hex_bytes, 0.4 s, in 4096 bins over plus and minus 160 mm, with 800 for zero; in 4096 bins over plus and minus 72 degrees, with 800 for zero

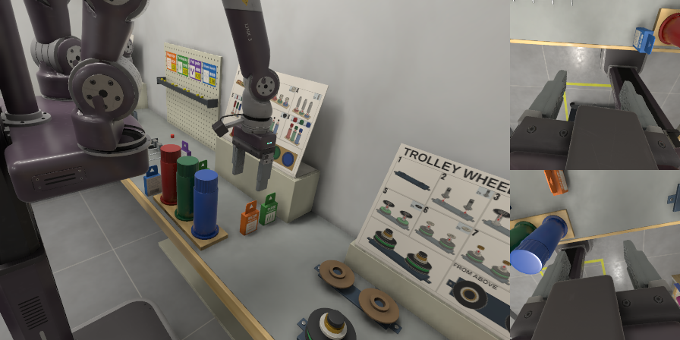R 21 326 591, -1 100 1, 67 1 -75, 78. L -430 327 980, 0 100 -1, 57 -1 -82, 78. Base. Camera 598, 5 46 89, 99 -10 0

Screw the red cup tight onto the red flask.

80A8637FC7FC7FF8112AA8018008008008008002C8800800800
